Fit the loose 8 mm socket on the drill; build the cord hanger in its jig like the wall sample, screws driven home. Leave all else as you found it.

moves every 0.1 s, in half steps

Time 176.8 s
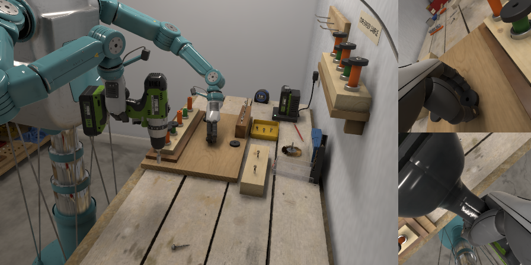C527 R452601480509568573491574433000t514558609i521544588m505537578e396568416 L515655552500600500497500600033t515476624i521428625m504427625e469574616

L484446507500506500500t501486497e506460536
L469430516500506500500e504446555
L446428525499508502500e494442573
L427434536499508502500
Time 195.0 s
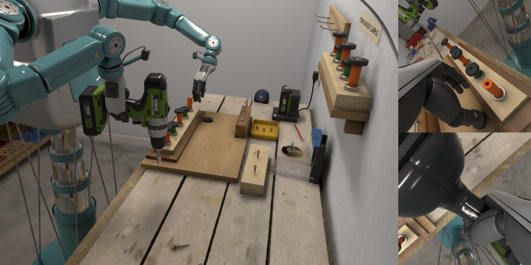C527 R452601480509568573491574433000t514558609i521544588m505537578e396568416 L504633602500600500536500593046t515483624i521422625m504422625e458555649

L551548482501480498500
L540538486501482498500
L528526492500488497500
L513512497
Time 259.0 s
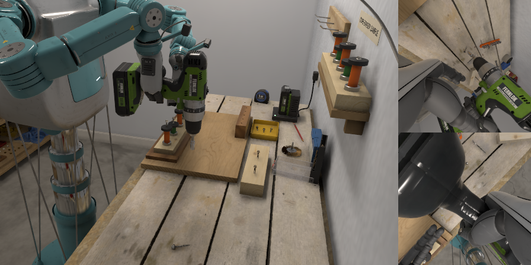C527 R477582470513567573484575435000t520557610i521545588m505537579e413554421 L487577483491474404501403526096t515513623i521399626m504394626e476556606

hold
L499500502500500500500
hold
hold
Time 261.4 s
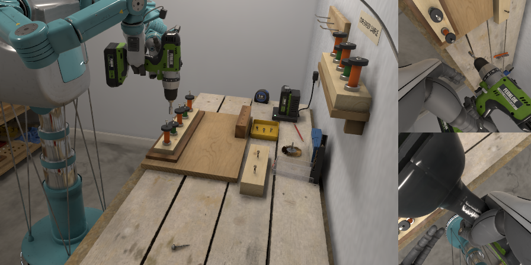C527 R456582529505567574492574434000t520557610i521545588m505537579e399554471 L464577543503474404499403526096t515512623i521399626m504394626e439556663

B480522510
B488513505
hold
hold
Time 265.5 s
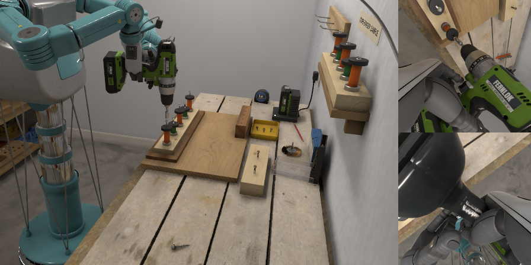C527 R453591537503568573494573432000t520557610i521545588m505537579e395558479 L462586532505474404499403526070t515513623i516399625m506457574e432564651

R496498499
R498496499
R498494499 Li500496498
R498494499494500498500 Li500495498
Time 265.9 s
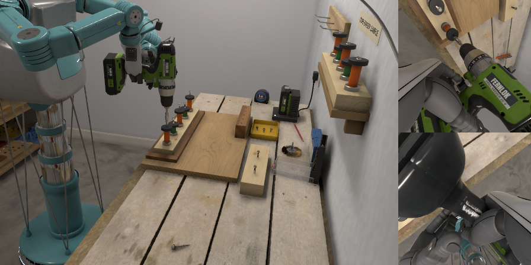C527 R452593537503568573494573432000t520557610i521545588m505537579e395558479 L462586532505474404499403526070t515513623i516398625m506457574e432564651

Li500495498
R498492499 Li500494498
Li499494498
Li500496499
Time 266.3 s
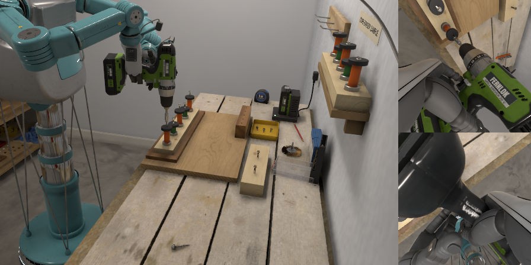C527 R452593537502568573494573432000t520557610i521545588m505537579e395558479 L462586532505474404499403526072t515513623i516395624m506457574e432564651

Li500501500
R498492499 L499492502
R498494499496500499500 L497478503
R497496497496500502500 L497472503
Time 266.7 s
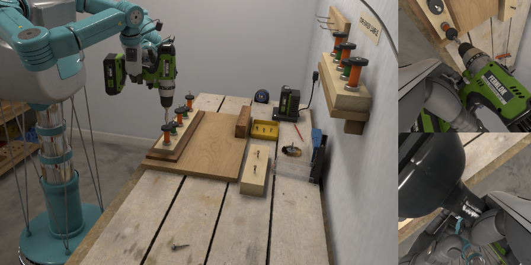C527 R452593537502568573493573432000t520557610i521545588m505537579e395559479 L462584532505474403499403526073t515513623i516392623m506457574e432562651

R497500497496500505500 L497474500
R497504497 L497480500i499506502
R497508497496500505500 L499486502i499509504
R497512497 L499492502i499512505
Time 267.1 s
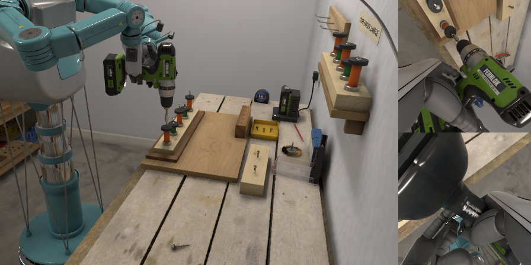C527 R452593537501569573492573432000t520557610i521544588m505537579e395559480 L461581532505474403499403526077t515513623i516385620m506457574e433560652

R498512499 L500498500i499516506
R498514499 L500500500i499518506
R500514497 L501500498i498519506
R500514497 L500500500i499519506
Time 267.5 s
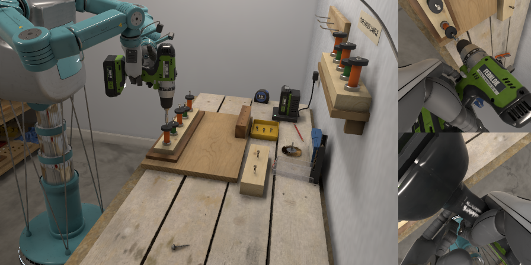C527 R452594537501569572493572431000t520557610i521544588m505537579e395559480 L461582532505474403498403526075t515513623i516388621m506457574e433561652

R498514499 L500502500i499519506
L500502500i499520506
R498512499 L500500500i499521506
R500512497 L500498500i499521505
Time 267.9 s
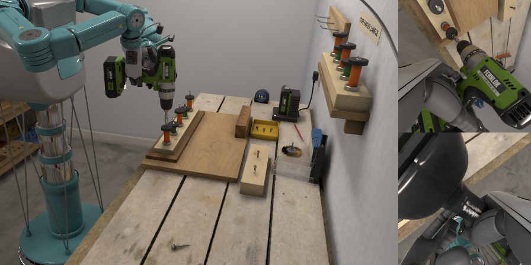C527 R452595537501569572493572431000t520557610i521544588m505537579e395559480 L461584532505474403498403526074t515513623i515391622m506457574e432562652

R498512499 L500498500
R498512499 L498498499
R498512499 L498498499
R498512499 Li500519505
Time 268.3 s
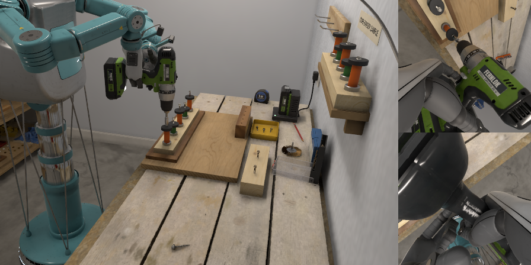C527 R452597537501569572493572431000t520557610i521544588m505537579e395560480 L462585532505475403498403525073t515513623i515392622m506457574e432563651

R498512499 L497496500
R498512499 L497498500
L500498500
R498510499 L500498500i499520505
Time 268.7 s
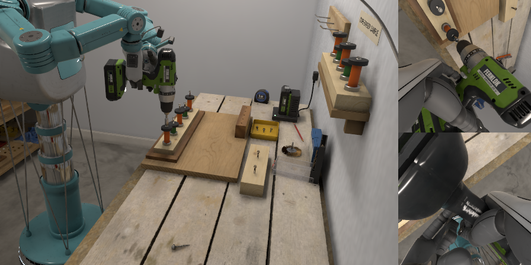C527 R452598537501569572492572431000t520557610i521544588m505537579e395560480 L461586532505474403498403525074t515513623i516390622m506457574e432564651

R498510499 L498500499
R497508500499500502500 L497500500
L497502500
R498504499 L500504500
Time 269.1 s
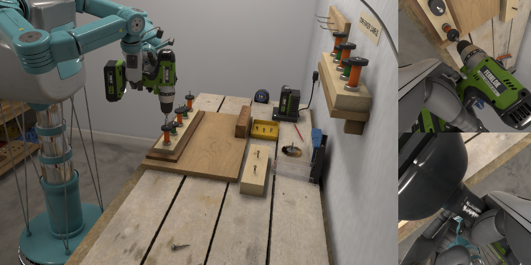C527 R452599537501569572493572431000t520557610i521544588m505537579e395561480 L461587532505474403498403526073t515513623i515392623m506457574e432565651

R500504497499502502500 L500504500
L500504500
R498502499499500502500 L498504499
L498504499
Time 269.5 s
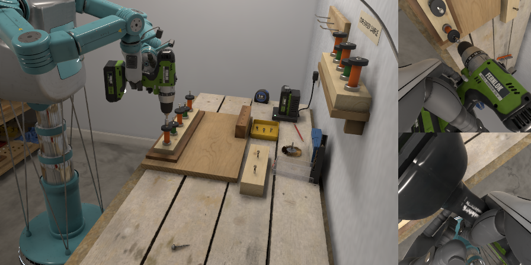C527 R452599537502569572493572431000t520557610i521544588m505537579e394561479 L461588532505474403498403526072t515513623i515395623m506457574e431566651

L498504499
R498500499499500502500 L497504500
L497504500500498500500
R500500497 L498506499
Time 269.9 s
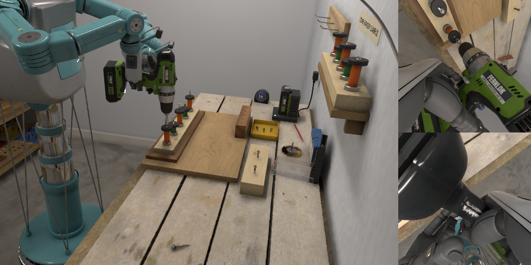C527 R452599537501569572494572431000t520557610i521544588m505537579e394561479 L461590532505475403498403525070t515513623i515398625m506457574e431566651

R500500497497500500500 L498504499
R500500497497498500500 L500504500499498502500
L500504500i501511502
R500498497499498502500 L498510499500498500500i501510502
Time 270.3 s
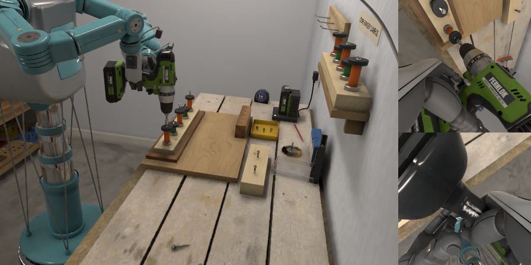C527 R452599537501569572495572431000t520557610i521544588m505537579e394561479 L461591532507474404498403526069t515512623i515401625m506457574e431567650

L497520500e497506500
L499522502e497510497
hold
hold
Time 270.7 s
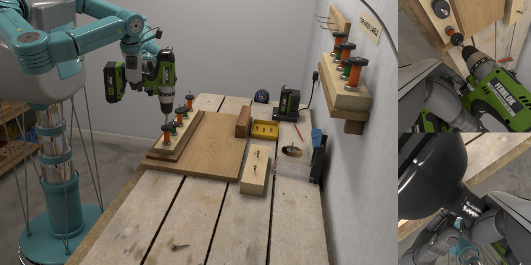C527 R452599536500569573496572431000t520557610i521545588m505537579e394561479 L461594532507474404498403526065t515512623i516409627m506457574e430568650

Li500501500
Li500499500
Li500498500
Li500494499
L500502500i500489498
L503502500i500489497
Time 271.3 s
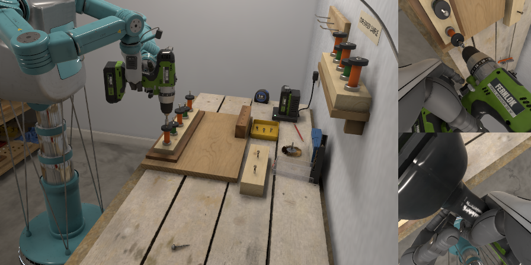C527 R452599537500569573496572431000t520557610i521545588m505537579e394561479 L461595532507474404498403525069t515512623i516400625m506457574e430568650

Li500492498
hold
hold
hold
R500494497497498500500 L498498499498498499500
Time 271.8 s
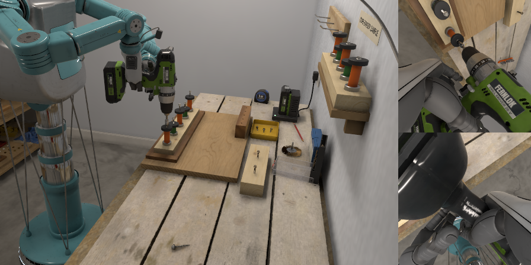C527 R452599536500569573496573431000t520557610i521545588m505537579e394561479 L462595532507474404498403525072t515512623i516394624m506457574e430569650

R501494496498496499500 L498498499498496499500
R499490494497496497500 L497496497500494500500
R499484494497494495500 L497494497500494500500
R498480496 L497490497500494500500
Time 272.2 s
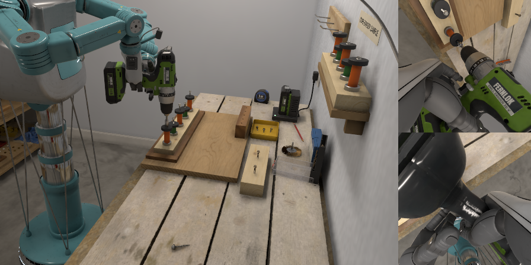C527 R452599536498568573499573431000t521557610i521545588m505537579e393561479 L462594531511474404497403526072t515512623i516394624m506457574e432564649

R498474496497496497500 L496486499500494500500
R498468496 L497478500
R500464503 L501472506500500500500e505468504
R505468525494504495500 L504476527500504500500e501508537
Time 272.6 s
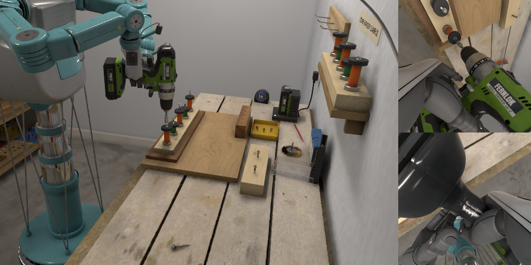C527 R452595535496568573499573432000t521557610i521545588m505537579e394559479 L461591531513474404496404526072t515512623i516394624m506457574e434554648

R508476550494506495500 L509482552500508500500e497538560
R512484570495508496500 L512492570500510500500e490556575
R516488578495508496500 L515496577500510500500
R514494568495508496500 L512502570500508500500
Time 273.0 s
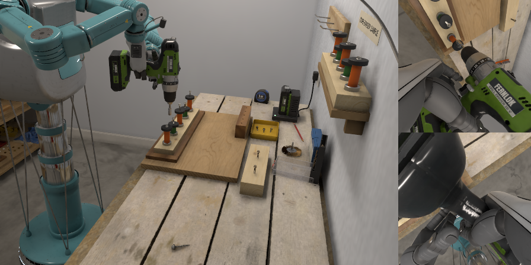C527 R455592549500568573496573432000t521557610i521545588m505537579e402559486 L464588544508474404498403526072t515512623i516394624m506457574e432562661

R510496554497506495500 L510504554498506499500
R505498532 L503506534
R500500516 L500508518500502500500
R500498503
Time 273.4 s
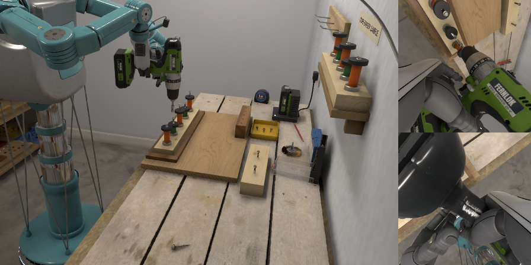C527 R456593557503568573494573432000t521557610i521545588m505537579e406561491 L466589552505474404498403526072t515512623i516394624m506457574e430567668

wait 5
L497498500
hold
hold
L497500500
hold
hold
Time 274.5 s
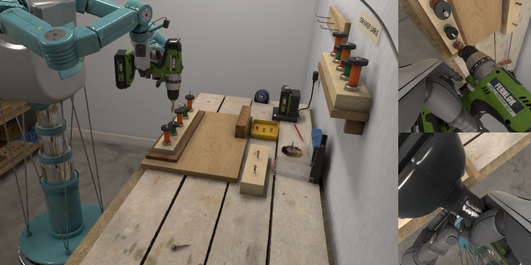C527 R456594557503568573494573432000t521557610i521545588m505537579e406561491 L466590552505474404499403526072t515512623i516394624m506457574e430568668

R500496497493502496500 L501498498
R503500497 L503498497
R503504497 L501504498
R500506497 L498510499
